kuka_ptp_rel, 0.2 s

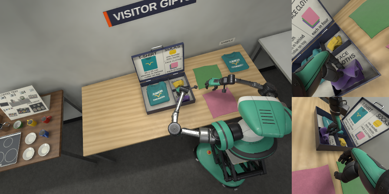R joints 81 22 -59 107 59 -78 23, 505 75 938, 5 7 -100, 63 77 8, 36, tips 15 21 124, 21 72 125, 4 72 125, -13 73 121, -27 75 109. L joints 93 71 -76 107 75 -76 35, 537 306 879, -23 0 -97, -97 3 23, 2, tips 8 -34 124, 21 -47 125, 8 -54 128, -13 -48 122, -28 -49 109. Torso joints 166. Base. Camera -147 583 2270, 48 4 -87, -21 -96 -16

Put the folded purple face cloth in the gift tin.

R: GRIP(35.4)
L: PTP_REL {A1 -0.06, A2 -3.22, A3 -0.25, A4 -4.18, A5 -0.21, A6 -1.34, A7 0.13}
L: GRIP(0.0)
